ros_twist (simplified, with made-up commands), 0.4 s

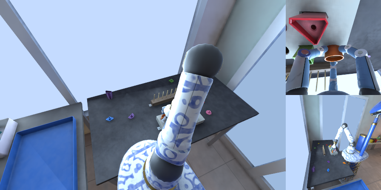R 326 -219 73, 25 9 -96, 54 82 22, 34, tips 0 -25 146, 22 12 146, -22 12 146. Base. Camera 9 115 802, 59 -30 -75, -45 -89 0

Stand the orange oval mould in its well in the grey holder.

twist: {linear: {x: 0.000, y: 0.000, z: 0.032}, angular: {x: 0.00, y: 0.00, z: 0.00}}
gripper: {position: 0.044}
thumb: {thumb_x: 0.000, thumb_y: -0.016, thumb_z: 0.001}
index: {index_x: 0.013, index_y: 0.009, index_z: 0.001}
middle: {middle_x: -0.013, middle_y: 0.010, middle_z: 0.001}
cmd_vel: {linear: {x: 0.000, y: 0.000}, angular: {z: 0.000}}
